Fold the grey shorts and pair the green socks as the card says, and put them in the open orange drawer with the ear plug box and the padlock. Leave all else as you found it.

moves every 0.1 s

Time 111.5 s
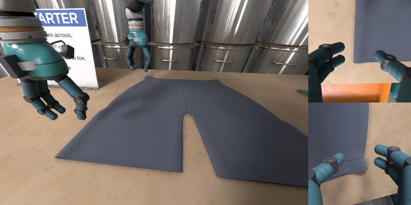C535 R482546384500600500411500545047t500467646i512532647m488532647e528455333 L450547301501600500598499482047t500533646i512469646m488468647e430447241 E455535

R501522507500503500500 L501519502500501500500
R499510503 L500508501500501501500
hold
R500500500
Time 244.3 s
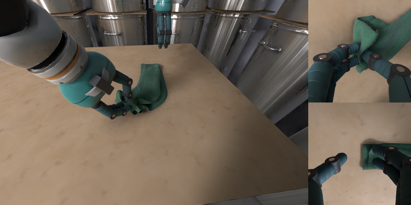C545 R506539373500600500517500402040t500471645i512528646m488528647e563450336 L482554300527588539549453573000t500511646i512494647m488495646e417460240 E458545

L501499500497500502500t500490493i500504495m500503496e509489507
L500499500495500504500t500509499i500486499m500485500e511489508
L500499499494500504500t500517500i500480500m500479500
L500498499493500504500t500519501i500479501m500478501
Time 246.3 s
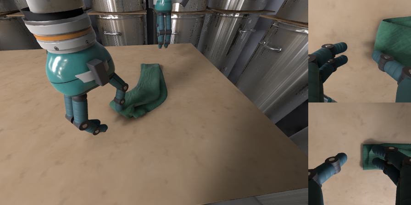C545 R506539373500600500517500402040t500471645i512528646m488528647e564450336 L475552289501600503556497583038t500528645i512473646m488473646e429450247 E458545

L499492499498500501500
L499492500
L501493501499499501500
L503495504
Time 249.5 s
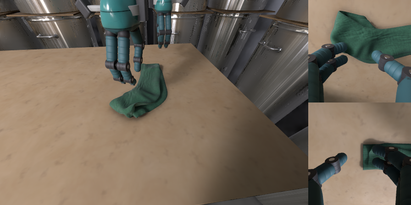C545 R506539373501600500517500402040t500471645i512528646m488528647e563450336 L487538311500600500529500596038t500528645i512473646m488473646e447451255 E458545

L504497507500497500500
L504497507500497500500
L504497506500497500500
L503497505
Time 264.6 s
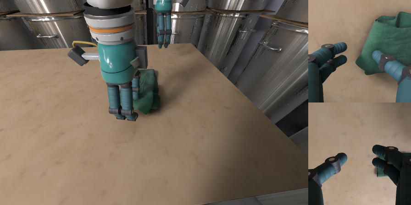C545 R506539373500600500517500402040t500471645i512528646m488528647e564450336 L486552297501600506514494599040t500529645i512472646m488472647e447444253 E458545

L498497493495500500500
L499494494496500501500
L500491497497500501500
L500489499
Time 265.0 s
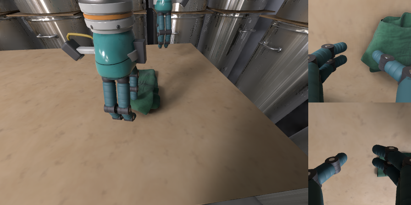C545 R506539373500600500517500402040t500471645i512528646m488528647e563450336 L486548295500600501514499599040t500529645i512472646m488472647e446443253 E458545

L500490500498500500500
L500490502
L500490504
L501490506
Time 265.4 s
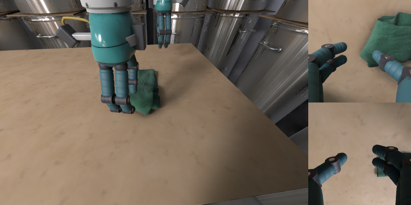C545 R506539373501600500517500402040t500471645i512528646m488528647e564450336 L486544296500600500514500599040t500529645i512472646m488472647e445441252 E458545

L501491506
L501491505
L500491506
L501491506
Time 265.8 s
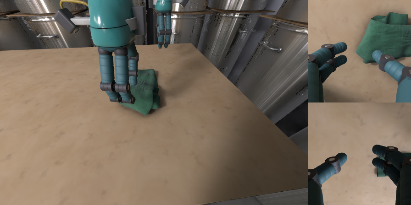C545 R506539373500600500517500402040t500471645i512528646m488528647e564450336 L486540299500600500514500599040t500529645i512472646m488472647e445440252 E458545

L501492506
L501494507
L501496509
L502497510
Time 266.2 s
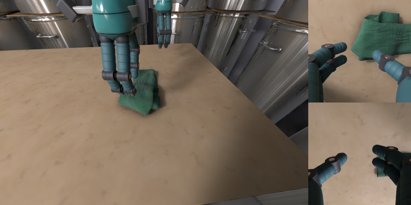C545 R506539373501600500517500402040t500471645i512528646m488528647e563450336 L487537302500600500514500599040t500529645i512472646m488472647e446440252 E458545

L502498511
L502498511
L501498510
L501498510
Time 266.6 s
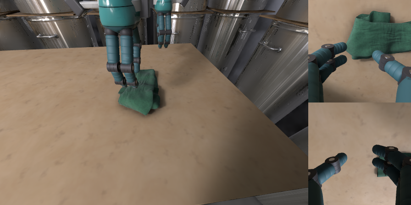C545 R506539373501600500517500402040t500471645i512528646m488528647e563450336 L487537307500600500514500599040t500529645i512472646m488472647e448443253 E458545

L501499511
L502499511
L502498510
L501498510
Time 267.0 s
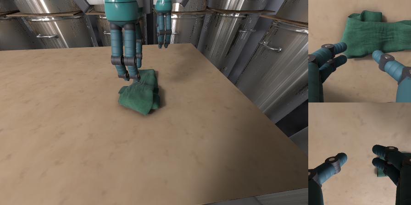C545 R506539373501600500517500402040t500471645i512528646m488528647e563450336 L488536311500600500514500599040t500529645i512472646m488472647e451445255 E458545

L501498511
L501498511
L502498510
L501499508
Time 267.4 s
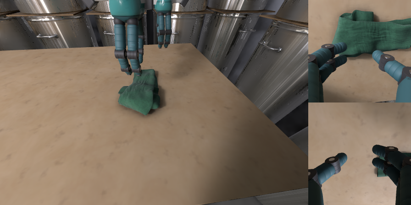C545 R506539373501600500517500402040t500471645i512528646m488528647e563450336 L489535316500600500514500599040t500529645i512472646m488472647e454448256 E458545

L500500505
L500500503
hold
hold
hold
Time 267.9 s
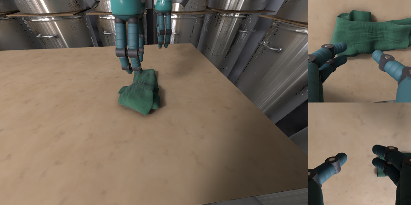C545 R506539373500600500517500402040t500471645i512528646m488528647e563450336 L489535317500600500514500599040t500529645i512472646m488472647e455449256 E458545

L500501499t500509500i500491500m500491500
L500502499t500517500i500483500m500483500
L499504499500501500500t500524500i500476500m500476500
L499505498t500525500i500473500m500474500
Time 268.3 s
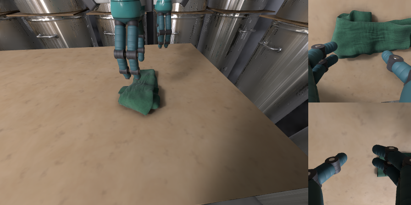C545 R506539373500600500517500402040t500471645i512528646m488528647e564450336 L489536317500600500515500599079t500549646i512453647m488452647e455450256 E458545

L499505498500501500500t500527500i500472500m500473500
L499505498t500521500i500478499m500478499
L499505498500501500500i500487499m500487499
L499504498t500506499
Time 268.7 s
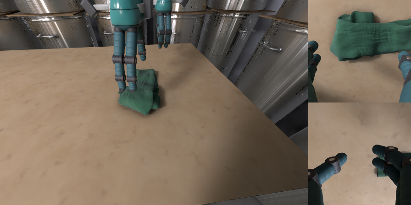C545 R506539373500600500517500402040t500471645i512528646m488528647e564450336 L488538316500600500516500599126t500574646i512427646m488427646e454450256 E458545

L499504498
L499505498500501500500t500501500
L499505498
L499505498500501500500
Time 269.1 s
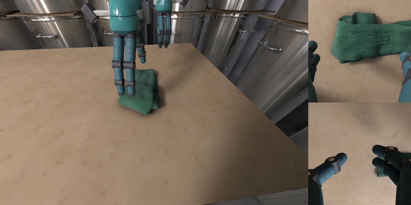C545 R506539373500600500517500402040t500471645i512528646m488528647e564450336 L488540315500600500517500599126t500575646i512426646m488426646e453451256 E458545

L499505498
L499505498500501500500
L499505498
L499505498
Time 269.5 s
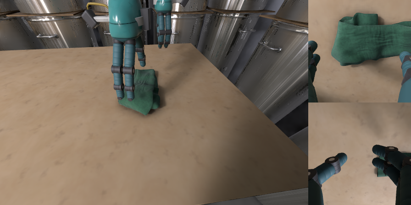C545 R506539373500600500517500402040t500471645i512528646m488528647e564450336 L487543314500600500518500598126t500575646i512426646m488426646e453452256 E458545

L499505498501501500500
L499505498
L499505498
L500505499
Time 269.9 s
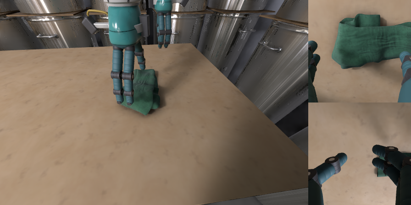C545 R506539373500600500517500402040t500471645i512528646m488528647e564450336 L487545313500600501519499598126t500575646i512426646m488426646e452453256 E458545

L500505499
L500505499
L500505499
L500506499
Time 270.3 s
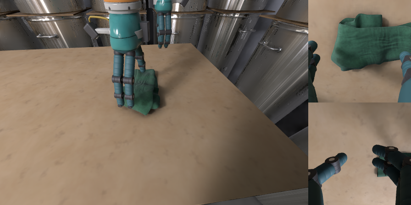C545 R506539373500600500517500402040t500471645i512528646m488528647e564450336 L487547313500600501519499598126t500575646i512426646m488426646e452454256 E458545

L500506499
L500505499
L500505499
L500506500
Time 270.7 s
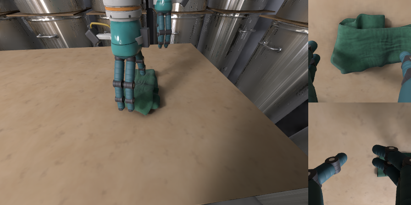C545 R506539373500600500517500402040t500471645i512528646m488528647e564450336 L487549312500600501519499598126t500575646i512426646m488426646e452455256 E458545

L500506500
L500505500
L500505500
L500505500
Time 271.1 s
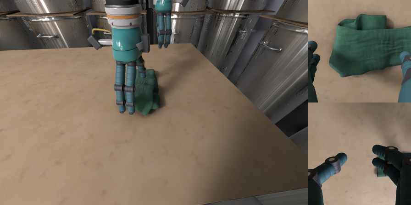C545 R506539373500600500517500402040t500471645i512528646m488528647e564450336 L487552312500600501519499598126t500575646i512426646m488426646e452457257 E458545

L500505500
L500505500
L500506500
L500505500
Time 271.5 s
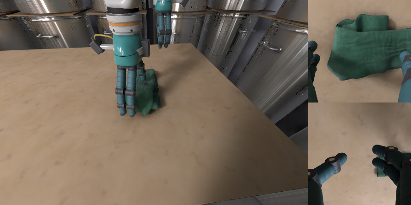C545 R506539373500600500517500402040t500471645i512528646m488528647e564450336 L487554312500600501519499598126t500575646i512426646m488426646e452459257 E458545

L500504500
L499503500
hold
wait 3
L500501500
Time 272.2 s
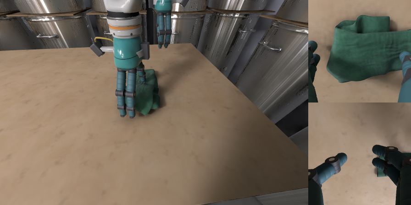C545 R506539373500600500517500402040t500471645i512528646m488528647e564450336 L487555312500600501519499598126t500575646i512426646m488426646e453460257 E458545

L500502500
L501503500
hold
L500502500
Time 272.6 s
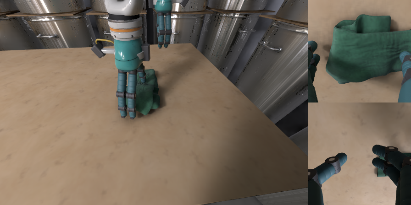C545 R506539373501600500517500402040t500471645i512528646m488528647e563450336 L487556312500600501519499598126t500575646i512426646m488426646e453460257 E458545

hold
L500502500
L500502500
L500502500
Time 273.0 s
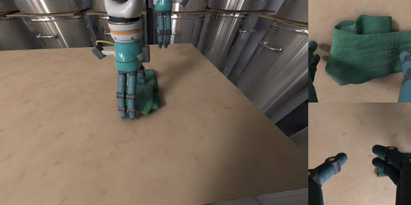C545 R506539373500600500517500402040t500471645i512528646m488528647e563450336 L487557312500600501519499598126t500575646i512426646m488426646e453461257 E458545

L500502500
hold
L500501500
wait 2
Lt500495500i500505500m500505500
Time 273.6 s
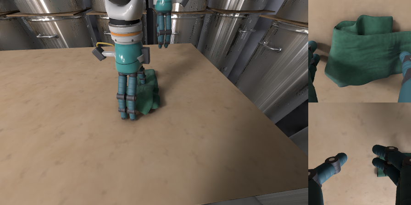C545 R506539373500600500517500402040t500471645i512528646m488528647e563450336 L487558312500600501519499598126t500575646i512426646m488426646e453461257 E458545

hold
Li500505500m500505500
Lt500496500i500505500m500505500
Lt500496500i500505500m500505500
Lt500496500i500505500m500505500
Lt500496500i500504500m500504500
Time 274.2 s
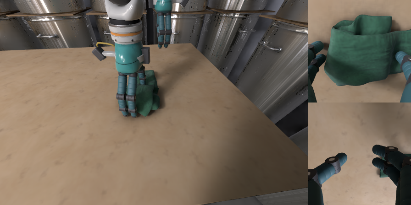C545 R506539373500600500517500402040t500471645i512528646m488528647e563450336 L487558312500600501519499598112t500567646i512437647m488437647e453461257 E458545

Li500504500m500504500
Lt500496500i500504500m500504500
L500501500t500496500i500504500m500505500
L500502500t500496500i500504500m500505500
L500502500t500496500i500505500m500505500
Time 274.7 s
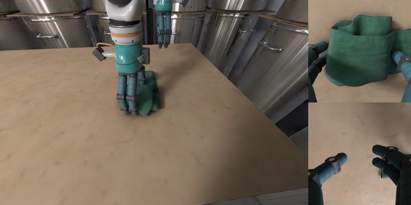C545 R506539373500600500517500402040t500471645i512528646m488528647e563450336 L487558312500600501519499598102t500563645i512443647m488444647e453462257 E458545

L500502500t500495500i500505500m500505500
Lt500495500i500505500m500505500
L500502499t500495500i500505500m500505500
Lt500495500i500505500m500505500
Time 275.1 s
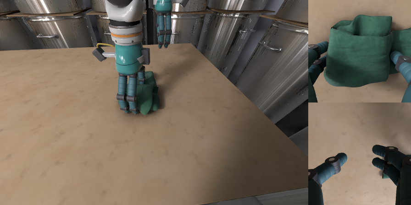C545 R506539373501600500517500402040t500471645i512528646m488528647e563450336 L487558312500600501519499598094t500559645i512447646m488449646e453462257 E458545

Lt500494500i500506500m500505500
Li500506500m500505500
Lt500494500i500506500m500505500
L500501500i500506500m500506500
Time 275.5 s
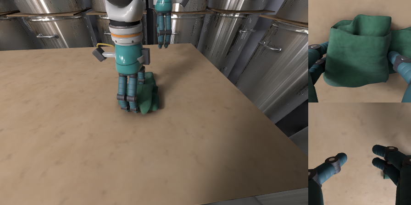C545 R506539373501600500517500402040t500471645i512528646m488528647e563450336 L487558312500600501519499598085t500554645i512452646m488453646e453462257 E458545

Lt500494501i500506501
Lt500494501i500506501m500505501
Lm500505500
Lt500494500i500505500m500505500
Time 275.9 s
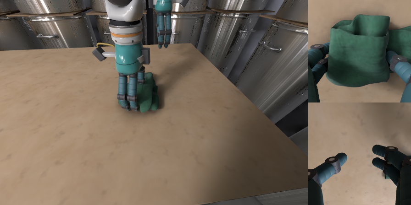C545 R506539373500600500517500402040t500471645i512528646m488528647e563450336 L487558312500600501519499598075t500550645i512456647m488459647e453462257 E458545

Lt500494500i500505500m500505500
Li500505500m500505500
Lt500495500i500505500m500505500
Lt500495500i500505500m500505500
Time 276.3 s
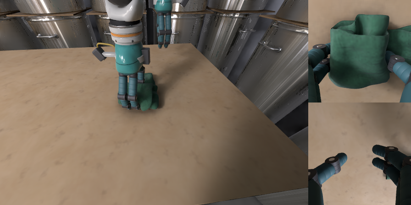C545 R506539373500600500517500402040t500471645i512528646m488528647e563450336 L487558312500600501519499598067t500546645i512460647m488464647e453462257 E458545

Lt500495500i500505500m500505500
Lt500494500i500505500m500505500
Li500505500m500505500
Lt500495500i500505500m500505500
